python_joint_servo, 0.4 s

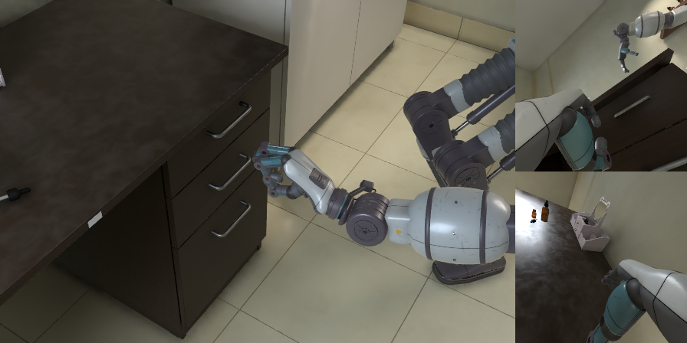R joints 105 47 -49 112 -126 95 -131, 784 -208 528, 0 0 -100, 100 0 0, 119, tips 21 -14 152, 30 130 154, 6 130 155. L joints 35 50 -31 103 31 26 13, 688 206 201, 72 -55 -43, -37 22 -90, 13, tips 24 -34 132, 26 -79 134, 8 -54 92. Torso joints 268. Camera 899 1153 1108, -16 -71 -68, -98 21 1
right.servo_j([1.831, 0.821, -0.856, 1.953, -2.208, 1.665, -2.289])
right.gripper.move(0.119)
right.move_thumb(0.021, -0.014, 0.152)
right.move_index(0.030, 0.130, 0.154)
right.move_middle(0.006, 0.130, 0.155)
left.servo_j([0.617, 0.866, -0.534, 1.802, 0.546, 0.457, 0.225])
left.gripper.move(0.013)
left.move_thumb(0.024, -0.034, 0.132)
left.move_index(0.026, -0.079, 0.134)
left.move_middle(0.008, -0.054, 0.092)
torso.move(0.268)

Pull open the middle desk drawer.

right.servo_j([1.831, 0.822, -0.855, 1.953, -2.206, 1.664, -2.289])
left.servo_j([0.775, 0.684, -0.748, 1.444, 0.355, 0.914, 0.314])
left.gripper.move(0.014)
left.move_thumb(0.024, -0.033, 0.133)
left.move_index(0.026, -0.083, 0.135)
left.move_middle(0.008, -0.054, 0.094)
